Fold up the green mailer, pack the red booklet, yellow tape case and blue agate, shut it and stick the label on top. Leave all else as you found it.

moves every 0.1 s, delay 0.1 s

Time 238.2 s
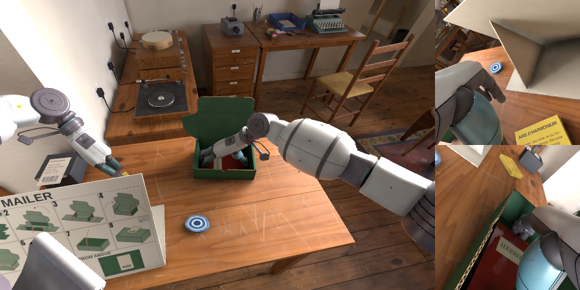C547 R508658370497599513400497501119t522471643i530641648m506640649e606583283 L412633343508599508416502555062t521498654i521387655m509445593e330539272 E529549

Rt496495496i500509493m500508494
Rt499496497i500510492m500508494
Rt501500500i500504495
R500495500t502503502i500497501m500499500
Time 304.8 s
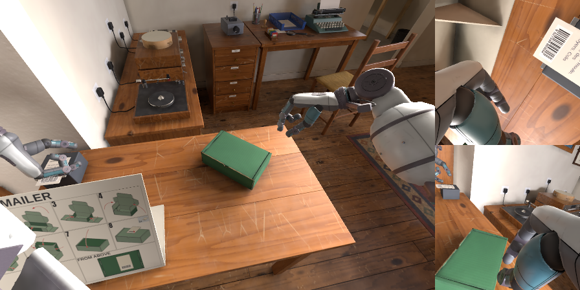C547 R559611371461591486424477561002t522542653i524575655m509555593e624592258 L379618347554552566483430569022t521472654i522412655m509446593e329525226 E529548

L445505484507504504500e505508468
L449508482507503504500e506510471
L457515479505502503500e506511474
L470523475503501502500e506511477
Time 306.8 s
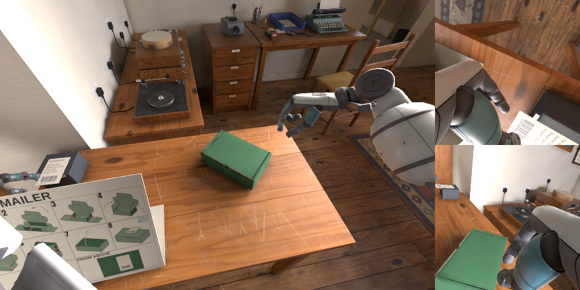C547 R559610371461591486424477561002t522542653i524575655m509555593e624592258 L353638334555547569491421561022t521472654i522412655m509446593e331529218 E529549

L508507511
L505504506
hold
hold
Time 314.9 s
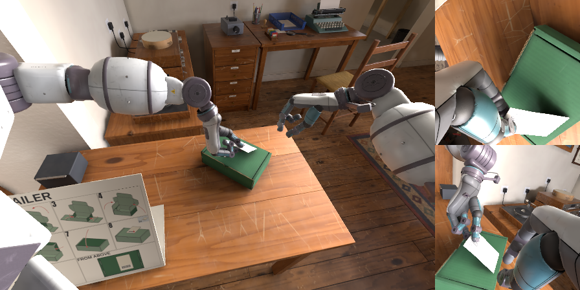C547 R560611371461591486424477561002t522542653i524575655m509555593e624592258 L519628362584553513533432565000t522450653i525434654m509444579e380552343 E529548

L493520491
L494518492
L497511495
L499504498
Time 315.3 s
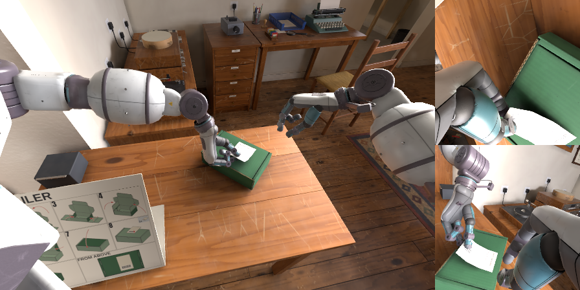C547 R560611371461591486424477561002t522542653i524575655m509555593e624592258 L517635359584553513533432565000t522450653i525434654m509444579e378554342 E529548

hold
hold
R492505502
R484510505
R472516508
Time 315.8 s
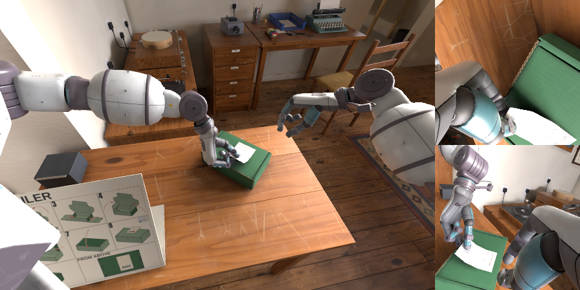C547 R558612371461591486424477561002t522542653i524575655m509555593e622593260 L517635359584553513533432565000t522450653i525434654m509444579e378554342 E529548

R465520510
R458524512
R456526512
R457525512501501500500
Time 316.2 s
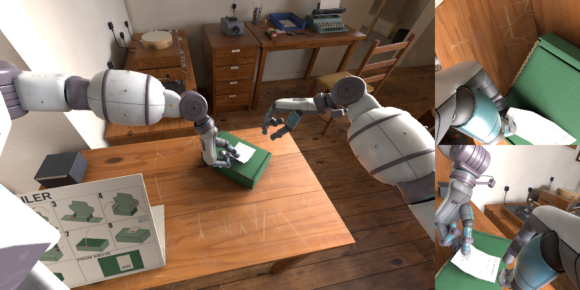C547 R544620375461591485424477561002t522542653i524575655m509555593e614598265 L517635359584553513533432565000t522450653i525434654m509444579e378554342 E529549

R461524511e480510511
R468521508
R476520504
R485520500
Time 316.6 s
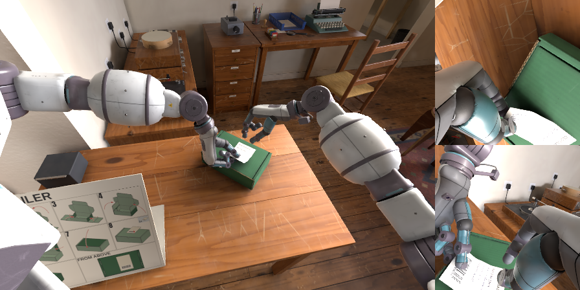C547 R529629379461591486424477561002t522542653i524575655m509555593e607602269 L517635359584553513533432565000t522450653i525434654m509444579e378554342 E529548

R493518497
R497517496
R498516496
R498513498
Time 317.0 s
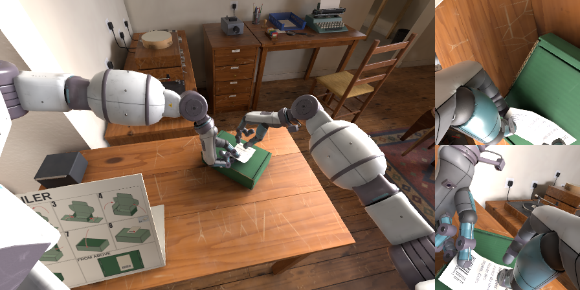C547 R526637378461591486425477561002t522542653i524575655m509555593e605606267 L517635359584553513533432565000t522450653i525434654m509444579e378554342 E529549

R498514499
R498514499 Lt502493498i501507498
Rt498496501 Lt502491497i501509497
Rt496493502 Lt502489496i502510496
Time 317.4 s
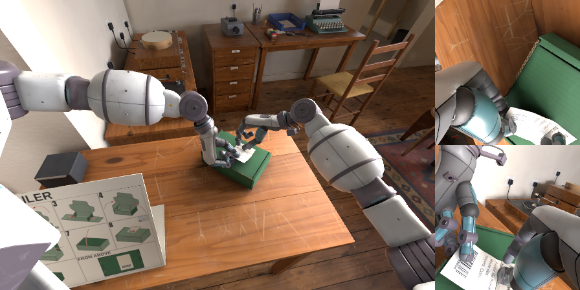C547 R526638379461591487424477561000t524547652i524575655m509555593e605606267 L517635360584553513533432565000t522450653i525434655m509444579e378554342 E529548

Rt495491503 Lt502487496i502512496
Rt495489503 Lt502486495i502513495
Rt494487503 Lt501493498i501507498
Rt493486503 L499500501t500501500i500499500
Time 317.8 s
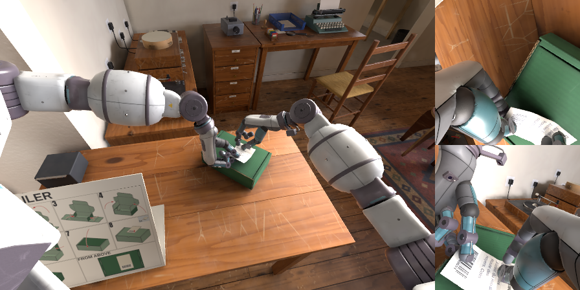C547 R526638379461591487425477561000t524548651i524575655m509555593e605606267 L517635359584553513533432565000t522450653i526435655m509444579e378554342 E529548

Rt493485503 L498499501
Rt492484504 L497499500t500501500i499499500
Rt492483504 L496499499t500501500i499499500
Rt492482504 L495500497i500498500
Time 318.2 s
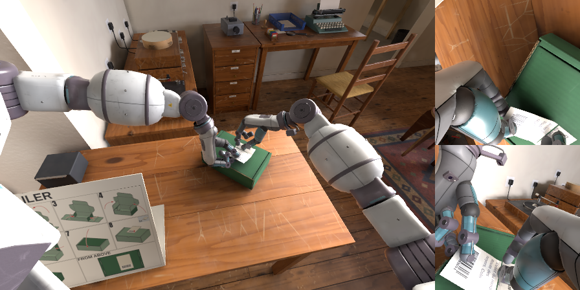C547 R526638379461591487425477561000t524547652i524575655m509555593e604606267 L516635359584553513533432565000t522452653i525434655m509444579e378554342 E529548

Rt491481503 L493499495t500505500i499494500m500500501
Rt490480503 L492498493t500509500i498487500m500501506
Rt489479502 L491497491i498485500m500500507
Rt487479502 L491498489i498487500m500501505
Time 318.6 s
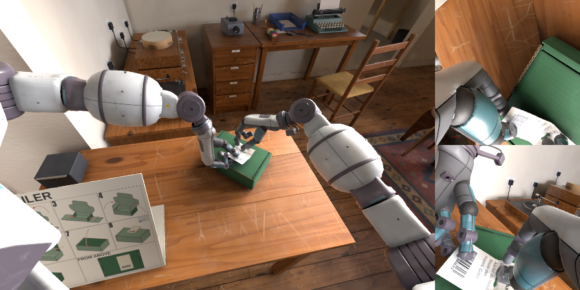C547 R525638378461591486425477561000t526545653i524575655m509555593e605606267 L514635358584553513533432565002t522459653i525427654m509445582e376553340 E529549

Rt486480502 L491499487i498490500m500502506
Rt484482501 L490499486
Rt483482501 L491499489m500501505
L495499495i500503501m500500503
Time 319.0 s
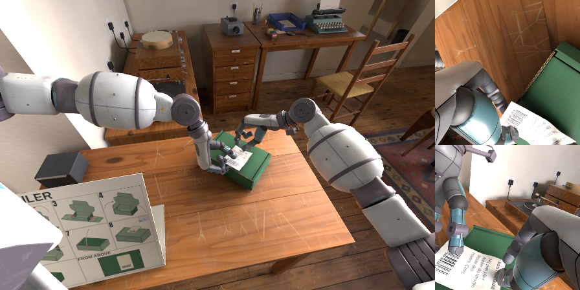C547 R525638379461591486425477562002t524542653i524575655m509555593e605606268 L511634353584553513533432565010t522461653i523416654m509446590e372552338 E529549

Rt485482501 Lt499500500i500506501
Rt486483501 Lm500499502
hold
Li500502500
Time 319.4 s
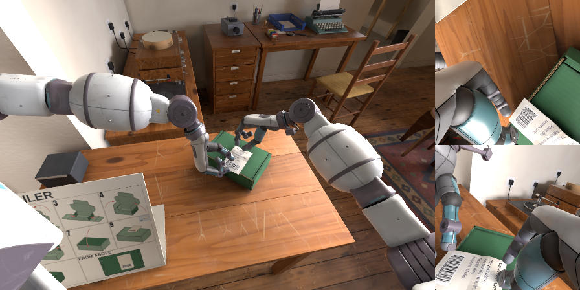C547 R525637379461591486425477562003t522541653i524575655m509555593e605606268 L510634352584553513533432565008t521462653i523421655m509446593e372552338 E529549

Li500501500
L501502503
L501502504
Rt485483502 L501502504
hold
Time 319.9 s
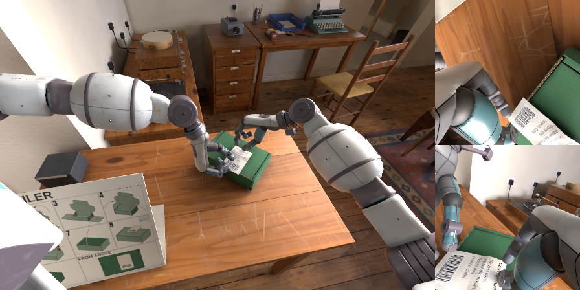C547 R525637379461591486425477562003t522541653i524575655m509555593e605606268 L510634352584553513533432565007t521462653i523422655m509446593e372553338 E529549

Rt485483501
hold
Lt500501500i500499500
L499502501t500504500i499496500
L497503499t500505500i499495500
Rt485484501 L496508498
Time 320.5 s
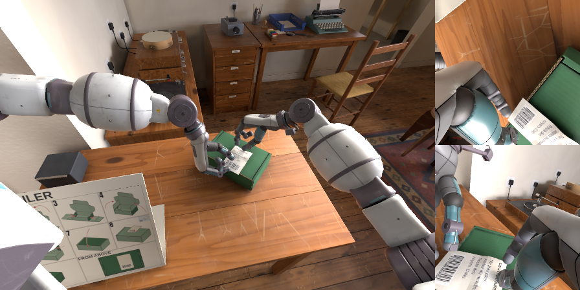C547 R525637379461591486425477562003t522541653i524575655m509555593e605606268 L510634352584553513533432565012t521465653i523419655m509446593e371552338 E529549

L498513499
L501517502
L503517506e505503504
L504513508
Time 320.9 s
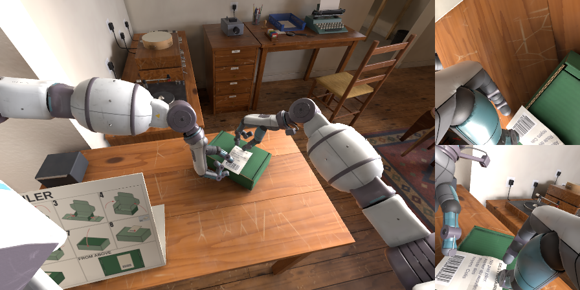C547 R525637379461591486425477562003t522541653i524575655m509555593e605606268 L510639352584553513533432565015t521467653i523417655m509446593e372554338 E529548

L505507509
Rt485485501 L505500507
L503495505
L502492503
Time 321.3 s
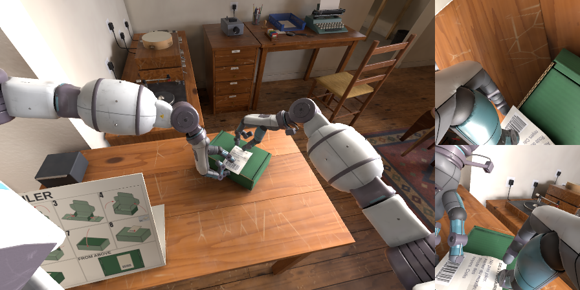C547 R525637379461591486425477562002t522542653i524575655m509555593e605606268 L511640354584553513533432565015t521467653i523417655m509446593e374554339 E529549

Rt485485500 L501492503
L502492504
L503493505
L503495505
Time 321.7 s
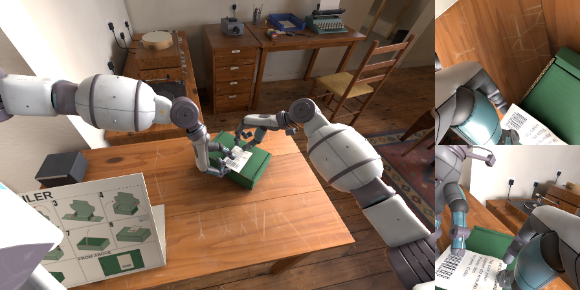C547 R525637378461591486425477562003t521541653i524575655m509555593e605606268 L511636355584553513533432565015t521467653i523417655m509446593e374553339 E529548

hold
Rt485486501
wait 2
Rt486487501
Lt500498500i500503500
Lt500495500i501506500
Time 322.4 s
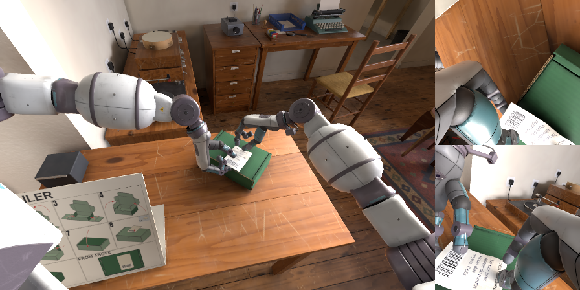C547 R525637378461591486425477562002t522542653i524575655m509555593e605606268 L512635355584553513533432565015t521467653i523417655m509446593e374553339 E529548

Lt500495500i501507500
Lt500495500i501507500
Lt500496500i501507500
Rt485488501 Lt500496500i501507500
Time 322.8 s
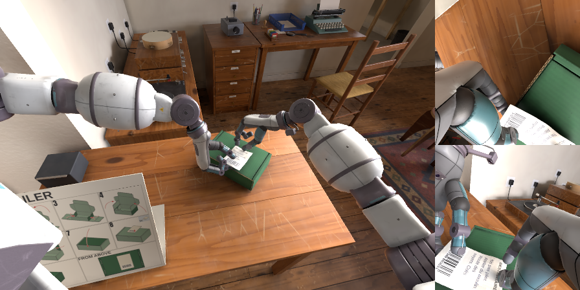C547 R525637378461591486425477562002t522542653i524575655m509555593e605606268 L512635355584553513533432565005t521461653i524426655m509446593e374553339 E529548

Lt500496500i501507500
Lt500496500i501506499
Rt486488501 Lt500496500
Lt500495500i500502500
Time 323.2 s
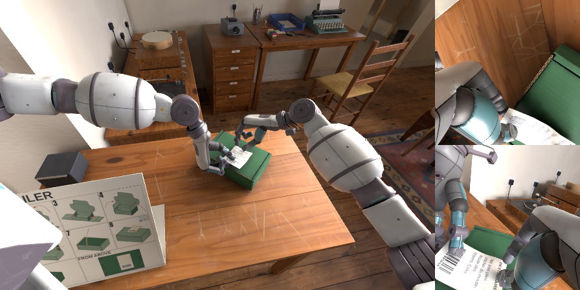C547 R525637378461591486425477562002t522542653i524575655m509555593e605606268 L512635355584553513533432565000t521456653i525434655m509446593e374553339 E529548

Lt500495500
Lt500495500
Lt500498499i500503499m500500499
Rt487488502 Lt501496498i501506498m500500497
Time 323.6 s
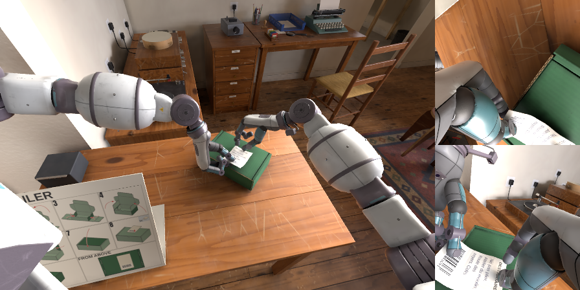C547 R525637378461591486425477562002t522542653i524575655m509555593e605606268 L512635355584553513533432565000t521452654i525433656m509446593e374553339 E529548

Li501505498m500501496
Lt501495499i501505499m500500496
R502511502t487487501 Lt500495499m500500496
R502506502 Lm500500496
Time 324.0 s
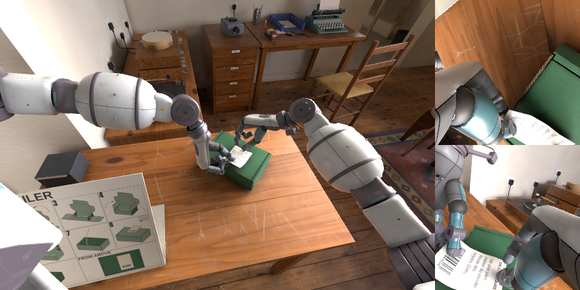C547 R525637378461591486425477562001t522543654i524575655m509555593e605606268 L512635355584553513533432565000t522452653i525435655m509446589e374553339 E529548

R502500502t487486501 Lm500500496
R503495503t488487501
R505491505t492489500 Li500504499
R506489507t497494500 Lt500496499
